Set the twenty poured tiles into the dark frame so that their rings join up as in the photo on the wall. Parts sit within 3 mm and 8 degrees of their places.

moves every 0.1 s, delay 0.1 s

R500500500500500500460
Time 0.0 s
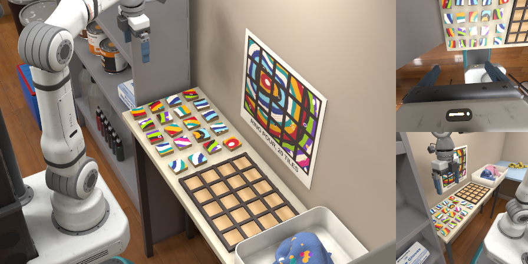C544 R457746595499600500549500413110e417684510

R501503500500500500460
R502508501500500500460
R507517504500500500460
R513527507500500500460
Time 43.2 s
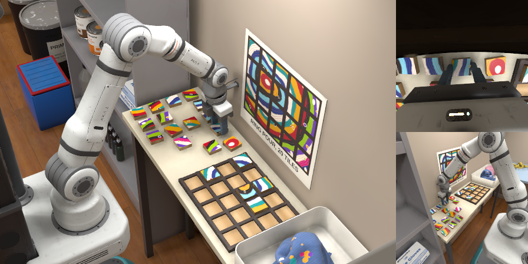C544 R519819589509599506552500415044e458699541

hold
R500496500
R500490500
R499484497500502500500
R497481492500504500500
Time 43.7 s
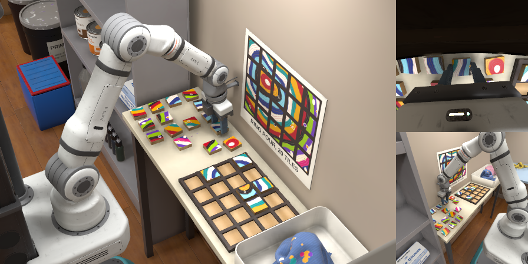C544 R519817589509599506552500415043e457698541

R497481483500510500500
R499483472500520500500
R504487463500528500500
R509493457500534500500
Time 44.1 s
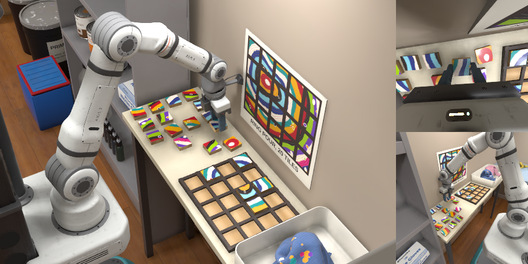C544 R518809582510599504537500407043e452694535

R514497456500537500500
R516499456499538500500
R518499457499537500500
R520500459500537500500
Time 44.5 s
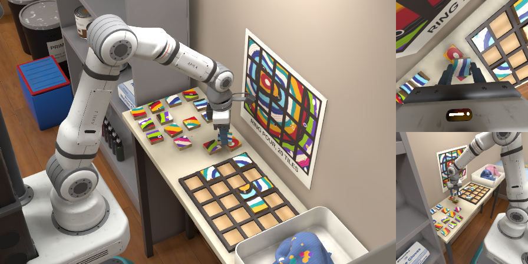C544 R523807563511599499484500401043e451692528

R522501460500538500500
R523502461499538500500
R524505465499535500500
R525507472500530500500
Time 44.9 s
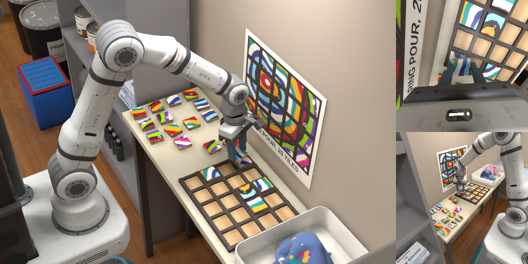C544 R533808544507599492429499430043e459694523

R521507481500522499500
R515505491499512499500
R509503497499505500500
R504501500500502500500
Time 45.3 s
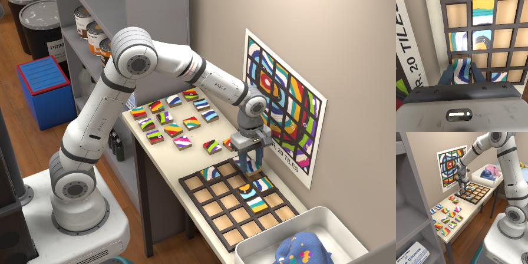C544 R541810537505599490413500451043e464697522

R501500500
hold
hold
R499506500
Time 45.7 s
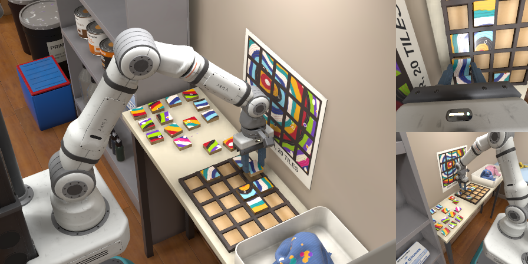C544 R542811537505599490412500453043e465698522

R499511501
R499513501
R499511500
R500507500
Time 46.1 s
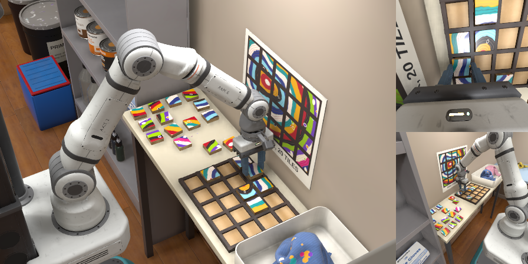C544 R541814537505599490412499453043e467699523

R500504500
R500502500
hold
hold
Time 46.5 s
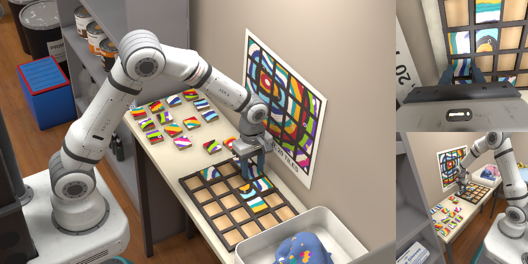C544 R541817537505599490412499453043e468699523

R500501500500499500513
hold
hold
hold
hold
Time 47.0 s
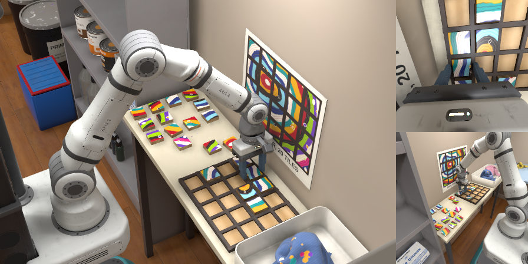C544 R541817537505599490412499452056e468699523

hold
R500496500
R500491500
R497486501
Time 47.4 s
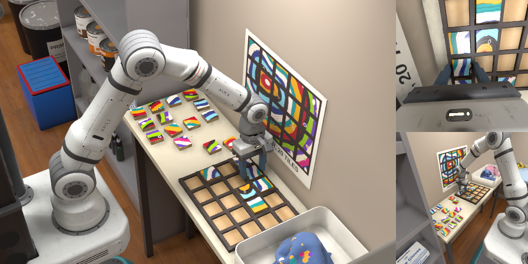C544 R541816537505599490412499452056e468699523

R493484503500497500500
R486484510500492500500
R479486520501487501500
R473490531501482502500
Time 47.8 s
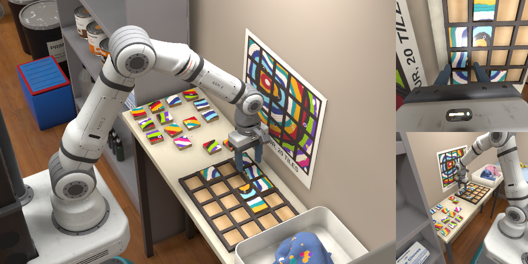C544 R536809542506599491418500443056e460695523

R471494539501477502500
R471497543501475502500
R472499544501475502500
R474500545501475502500
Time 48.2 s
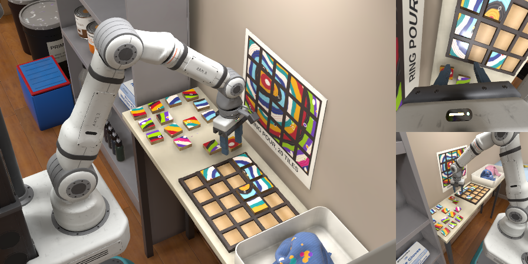C544 R525807557506600494440499420056e455693526

R476500546501474502500
R477500547501474502500
R478500547500475503500
R479500548500475503500
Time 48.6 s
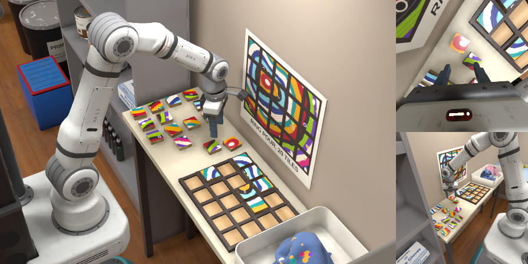C544 R515807577505600497474498403056e451693533

R480500549500475502500
R480501551500475502500
R481503553500475502500
R484506550500477502500
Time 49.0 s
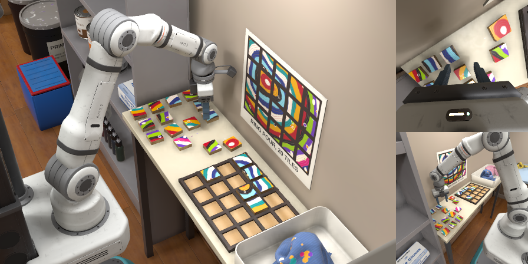C544 R506807599503600497512497401056e450696542

R488509546500480501500
R492509536500485501500
R497508523500491501500
R500504510500496500500
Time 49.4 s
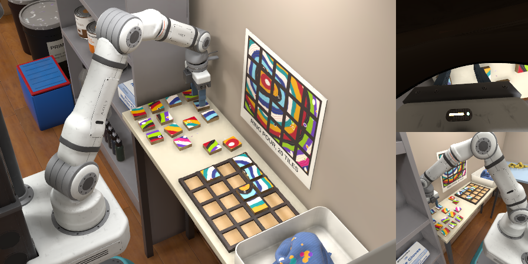C544 R502811618501600497539497408056e452703556

hold
R500500500
hold
hold
R500507500
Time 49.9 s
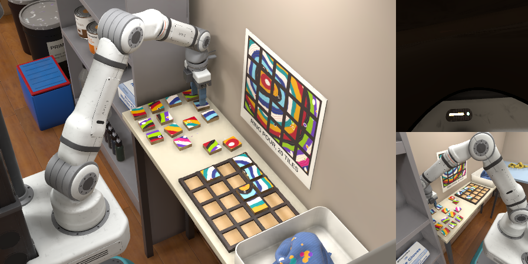C544 R502812619502600497540497408056e453704556

R500513500
R500515500
R500512500
R500508500501501500500
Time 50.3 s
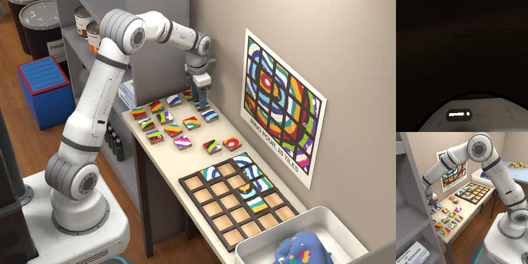C544 R502816619502600497540497408056e454705558

R500505500
R500502500500500500500
R500501500
hold
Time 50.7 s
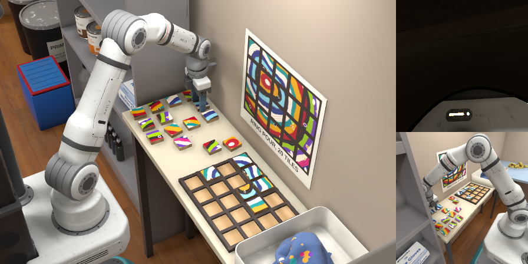C544 R502819619502600498539497408056e455706559

hold
R499500500500500500479
hold
R500499500
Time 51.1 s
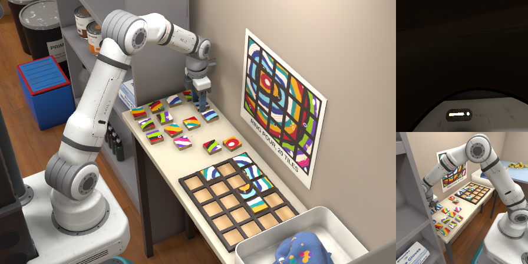C544 R502819619502600497539497408049e455706559

hold
R500498500
R500493500
R500487499
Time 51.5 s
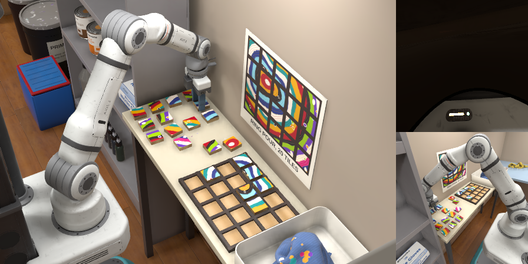C544 R502818619502600497539497408043e454706558

R499482495500503500500
R499481491500507500500
R500482482500515501500
R502485474500524501500
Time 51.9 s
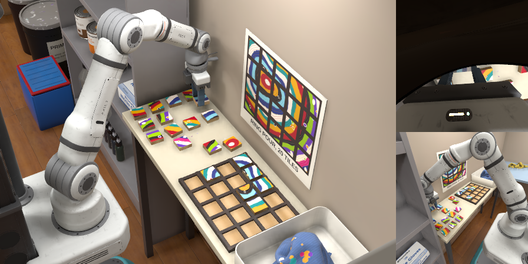C544 R502811616501600497532497405043e452703555

R503490467500531500500
R504494463500536500500
R505497463500538500500
R506499464500538501500
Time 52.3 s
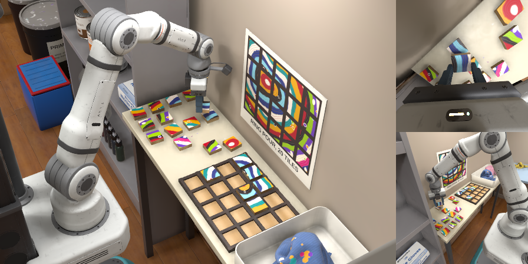C544 R504807599499600498477498403043e450696544

R506500465500537501500
R507500466499537500500
R507500468499538500500
R508500469500538500500
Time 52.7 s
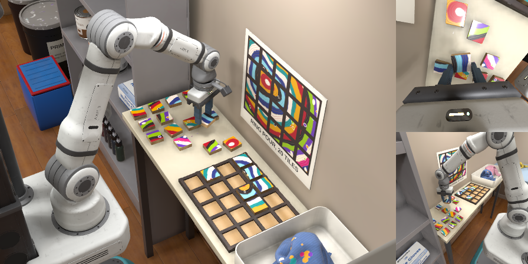C544 R506807586498600498434497425043e450694538

R509500469500538500500
R508500469500537500500
R509500470500537500500
R510500470499538500500
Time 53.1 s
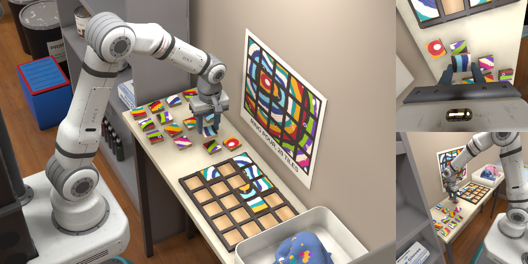C544 R509807573496600500404497473043e449692531

R511499470499538500500
R511500471500538500500
R513500471500538500500
R514500471499537500500
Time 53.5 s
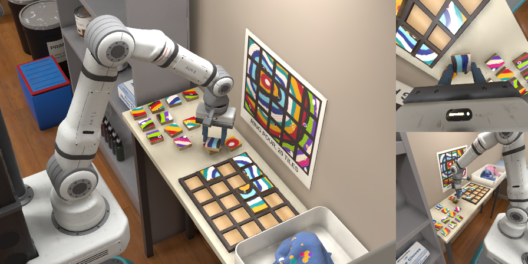C544 R514807560496600502405496530043e450691526

R515501472499537500500
R516503473500536500500
R516506477500532500500
R515508482499526500500
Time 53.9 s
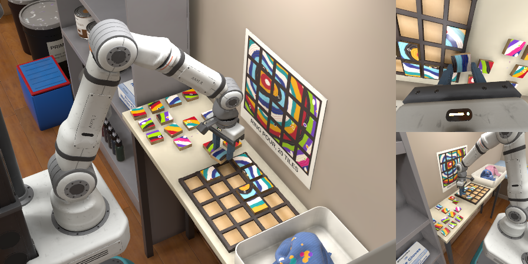C544 R521808548497600503434496575043e452691522

R511507489499517500500
R506504495500509500500
R502502498
R501501500500501500500
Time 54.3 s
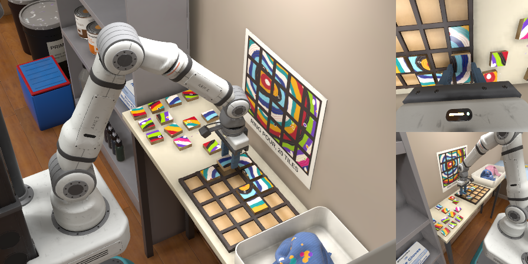C544 R525811544497600503453496588043e456693521

R500500500
hold
hold
hold
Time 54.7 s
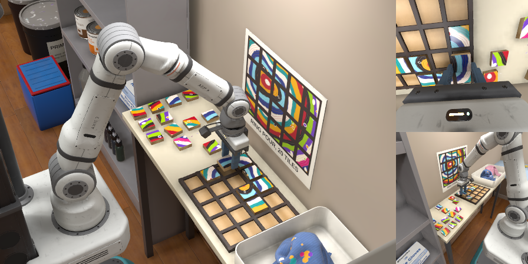C544 R525811544497600503453496588043e456693521

R500506500
R499511501
R500512501501499500500
R500510500
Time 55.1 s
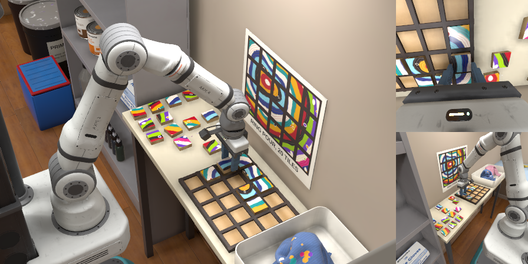C544 R524814544497600503453496588043e458694521

R500507500
R500505500
hold
hold
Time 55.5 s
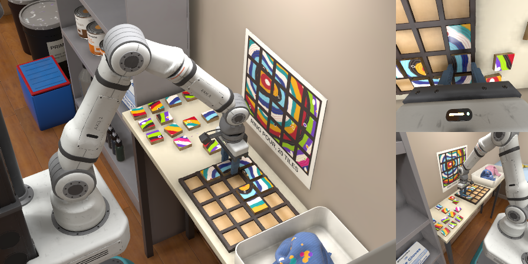C544 R525817544497600504452495588043e460695521

hold
R500500500500500499513
hold
R500500500500500500500
hold
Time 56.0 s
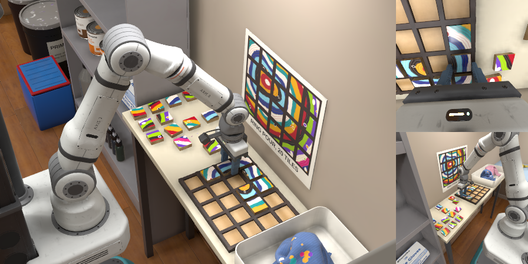C544 R524817544498600504452496588056e460695521

R500500500
hold
R500497500
R500491500
R498486502500499500500
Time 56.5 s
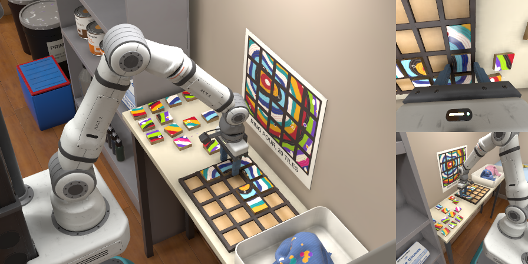C544 R525815544498600504452495588056e459694521

R496484506500497499500
R491484516501492497500
R484486529503485496500
R477489541504478495500
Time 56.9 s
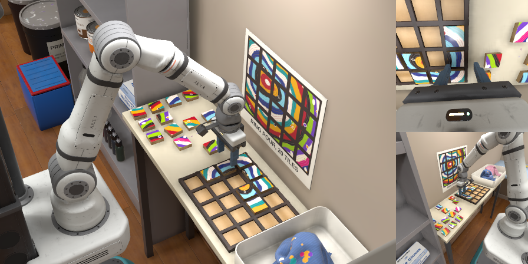C544 R522809549500600505445496583056e454692521

R472494549505474494500
R469497554506471494500
R469499555507470495500
R469500555508471495500
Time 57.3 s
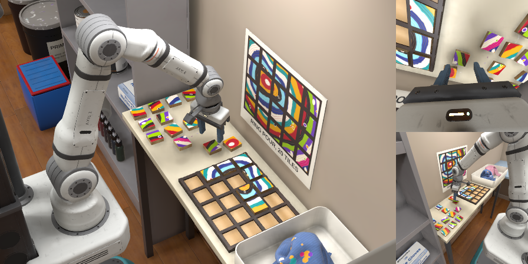C544 R510807571505599513416497555056e445689525

R469500555509471496500
R469500556510470497500
R470500556510470499500
R469501555509470500500
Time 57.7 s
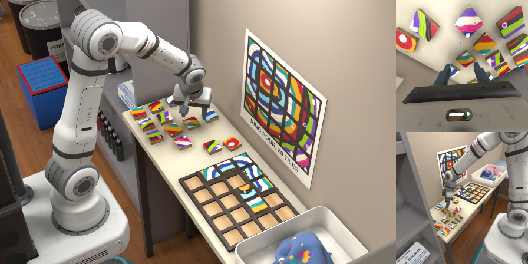C544 R497807595502596527401499513056e442690530

R469502555509471500500
R472505551509473501500
R476507544508476502500
R482507533506482502500
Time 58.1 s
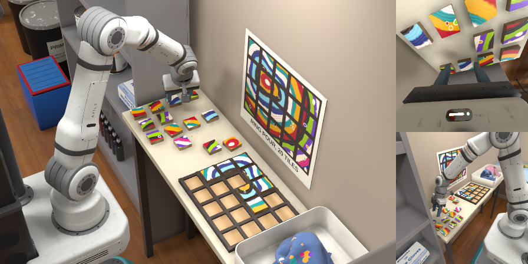C544 R485808617489592537404499472056e444693540

R489506519504490501500
R495504508502496501500
R499502503
hold
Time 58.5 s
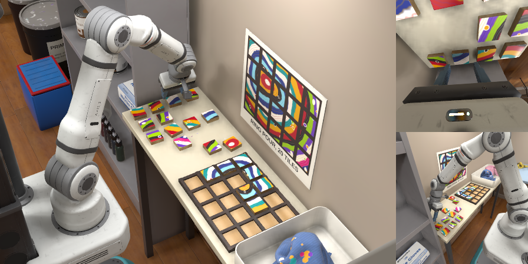C544 R480811625482590539409500459056e446696546

R501500500501500500500
hold
hold
hold
